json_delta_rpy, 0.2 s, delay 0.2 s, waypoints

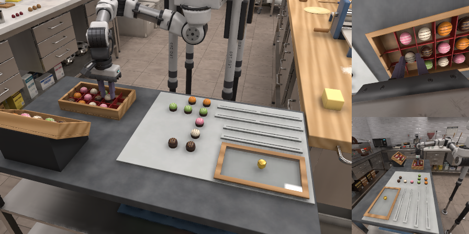R 661 -201 53, -1 0 -100, 10 -100 0, 28. Base. Camera 1403 371 603, -75 -30 -59, -37 93 0

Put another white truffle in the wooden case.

{"arm": {"position": {"x": 0.0, "y": 0.0, "z": -10.3}, "rotation": {"roll": 0.0, "pitch": -0.1, "yaw": 0.0}, "grip": 0.22}, "base": {"forward": -0.2, "left": -0.2, "turn_left": 0.0}}
